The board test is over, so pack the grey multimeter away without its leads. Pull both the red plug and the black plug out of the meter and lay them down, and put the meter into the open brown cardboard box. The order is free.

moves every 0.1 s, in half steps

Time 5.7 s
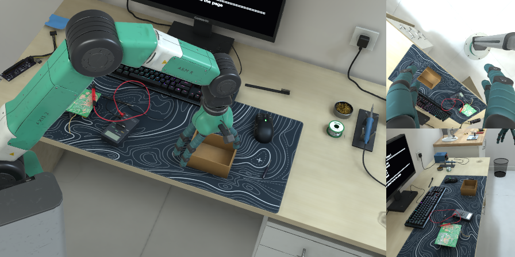C548 R539803505500600500411500455126t518426647i518574647m482574647r482426647e472709488

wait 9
R499500502t500501500i500499500m500499500r500501500
R492506514500498500500t500512500i500488500m500488500r500512500
R479512532502494501500
R460522565503484502500t500511499i500489499m500489499r500511499
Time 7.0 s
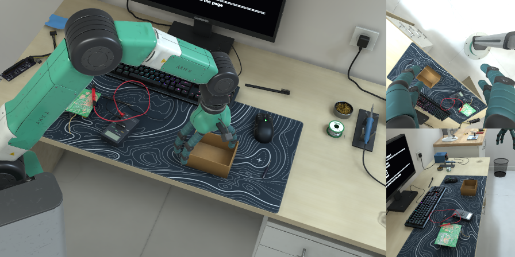C548 R537805508500600501412500453112t518436647i518564647m482564647r482436647e471709489

R444532590505476503500t500507499i500490499m500490499r500510499
R436540604505470503500t500506500i500489500m500489500r500511500
R436542604506468506500t500505500i500488500m500488500r500512500
R436544604508464507500t500505500i500488498m500488498r500512498
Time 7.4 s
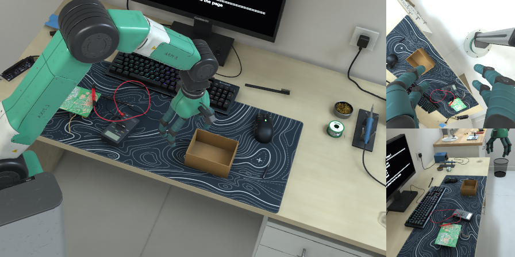C548 R524812528497600503423500436092t518444647i518552647m482552647r482448647e468710498

R437544605509460508500t500507500i500488494m500488494r500512494
R437546602509458508500t500508500i500487488m500487488r500513488
R438550600507458508500t500509499i500487486m500487486r500513486
R439552601506456510500t500509496i500489490m500489490r500511490
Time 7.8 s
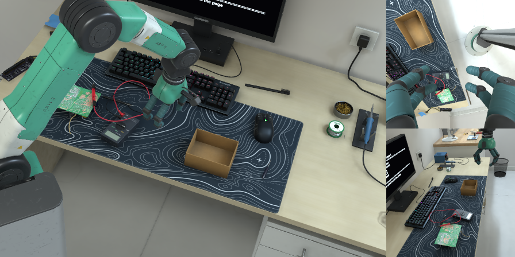C548 R510822550489599506445500416065t518453646i518534636m482534636r482466636e468714510

R441554602507456511500t500509492i500490495m500490495r500511495
R440558599507456511500t500510489i500490499m500490499r500510499
R441562595506458510500t500512488i500488499m500488499r500512499
R443568594503458511500t500510492i500495500m500495500r500505500
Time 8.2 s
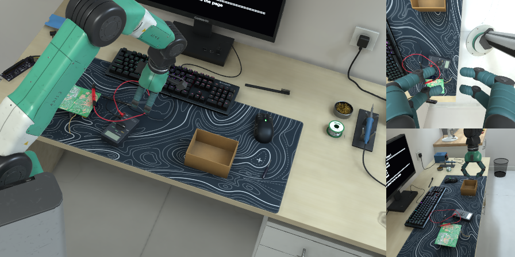C548 R497834571480598505475500403039t518467635i518522631m482522631r482478631e469725526

R444572593503460511500t500508496i500495500m500495500r500505500
R445578591502462508500t500507499i500497500m500497500
R448584586502466508500t500507500
R452592579502470508500t500506500
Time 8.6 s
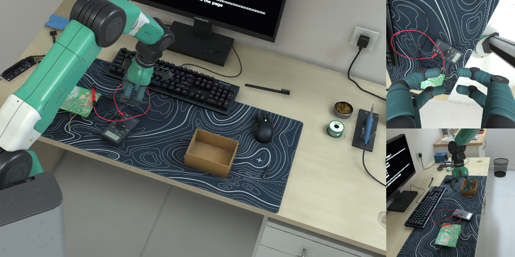C548 R485850589473596499502499400024t518477631i518517631m482517631r482483631e469742543

R460600569500474507500t500505500
R466612554500482504500t500500499i500499500m500499500r500501500
R474614541501492503500t500502498i500495498m500495498r500505498
R487588523502498501500t500501500i500499500m500499500r500501500
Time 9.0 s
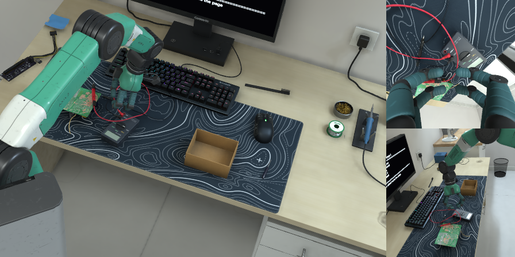C548 R478873601469595494516499401019t518480630i518516630m482516630r482484631e468765555

R495556509503500499500t500504499i500497498m500497498r500504498
R500526500t500502501i500503501m500503501r500498501
hold
hold
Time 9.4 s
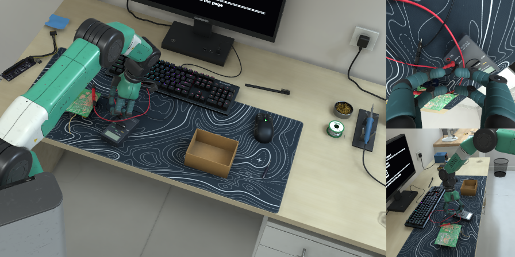C548 R477881602469595495516500401016t518483630i518515630m482515630r482485630e468771557

R502500501
hold
hold
R501502498t500502499i500498499m500498499r500503499
R501506498t500504498i500494497m500494497r500506497
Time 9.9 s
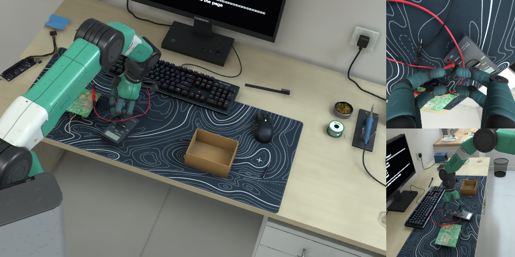C548 R478881602470595495516500401016t518484630i518516630m482516630r482485630e468771557

R500508496t500502499i500498499m500498499r500502499
R500510496t500503499i500496498m500496498r500504498
R502510497t500499501i500502502m500502502r500498502
R501512498
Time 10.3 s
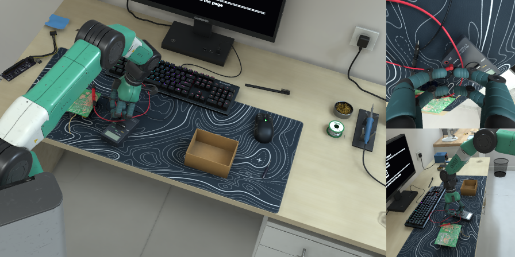C548 R478883601469595495516500401011t518486630i518513629m482513629r482488630e468772557

R500512500i500502502m500502502
R499510502
R499510502r500499500
R500512500
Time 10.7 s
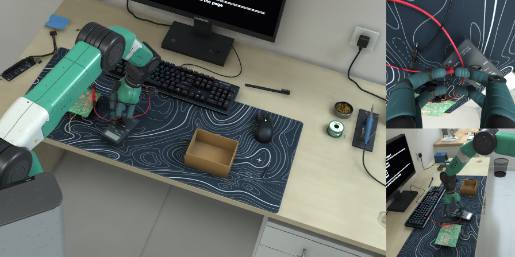C548 R478885602470595495516500401013t518485630i518515631m482515631r482486631e468774557

R501512498
R500512500
R500508500
R500500500
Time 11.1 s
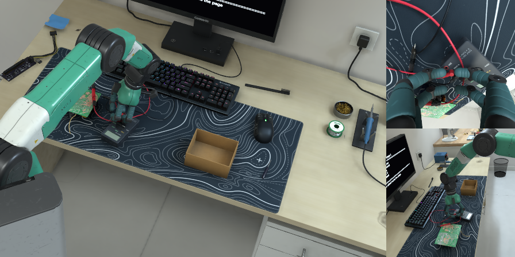C548 R478887601470595495516500401013t518485630i518514630m482515631r482485631e469775557

Rt500500501
hold
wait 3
Rt500505500i500495500m500495500r500505500
hold
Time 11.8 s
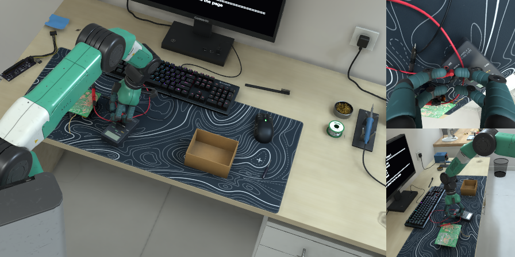C548 R478886601470595495516500401011t518486631i518514630m482514631r482486631e469775557

Ri500495500m500495500r500505500
Rt500504500i500501500m500495500r500505500
Ri500501500m500495500r500505500
R498504499t500504500m500495500r500505500
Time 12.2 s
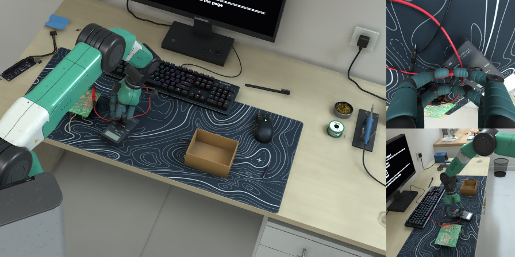C548 R478886602470595495516500401006t518491631i518513631m482508631r482492631e469775557

R498504499t500505500m500495500r500505500
Rt500502500m500494500r500506500
R499502497t500499500m500494499r500506499
Rt500506495i500488494m500488492r500512492
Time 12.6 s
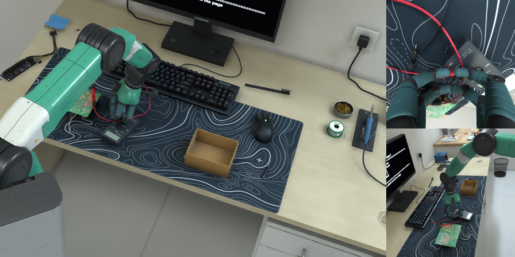C548 R478886602470595495516500401005t518492631i518513631m482506633r482494633e469775557

Rt500513491i500479487m500479483r500521483
Rt500516489i500477484m500476479r500524479
R500502500t500516488i500477483m500475479r500525479
Rt500518487i500474481m500474478r500526478
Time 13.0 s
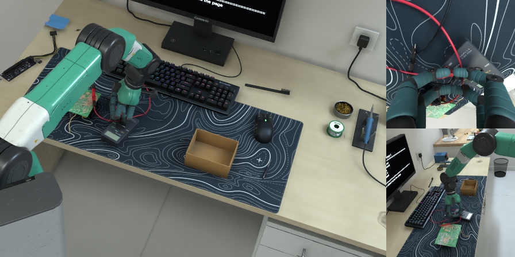C548 R478886601470595495516500401003t519493631i518512630m482505631r482495631e469775557

hold
hold
Rm500503505
Rm500513507
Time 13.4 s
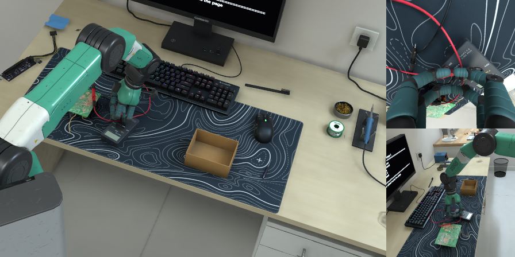C548 R478886602470595495516500401003t519493631i518512631m482507631r482497631e469775557

Rm500513507
Rm500513506
Rm500513506
Rm500513505
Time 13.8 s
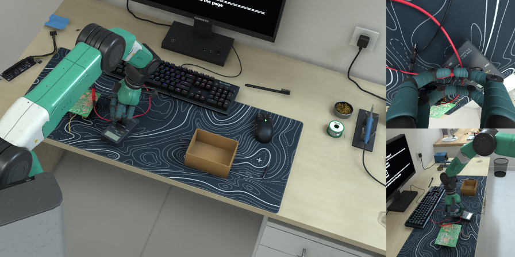C548 R478886602470595495516500401003t519493631i518512631m482516630r482505630e469775557

Rm500513505
Rm500510505
hold
hold
R500504500501502498500
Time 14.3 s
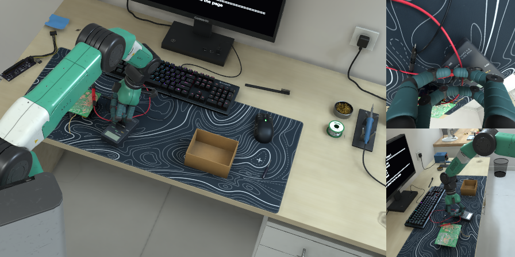C548 R478886601470595495516500401003t519493631i518512631m482520628r482509628e469775557

R500502500505502496500
R500502500507500492500
R500500500508500491500
R501500503508500491500
